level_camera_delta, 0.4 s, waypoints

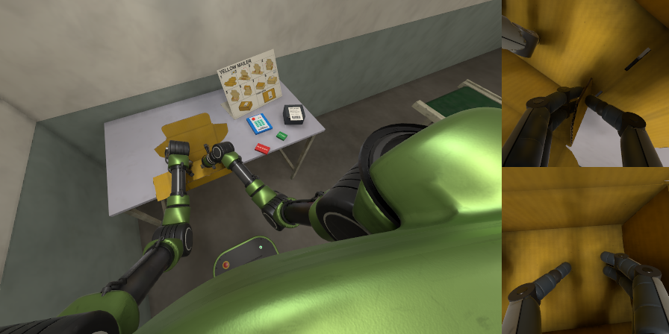R -210 799 486, -12 90 42, 90 -8 43, 43, tips 0 -29 144, 12 30 147, -12 33 146. L -345 781 441, -4 91 42, -60 31 -74, 1, tips 0 8 142, 12 -10 145, -12 -10 146. Base. Camera 821, 0 87 50, 100 0 0

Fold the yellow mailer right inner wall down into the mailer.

R501512500499500499502t500496503i500500500m500496502 L485436483527461489522t500514503i500491501m500488499 B500500500
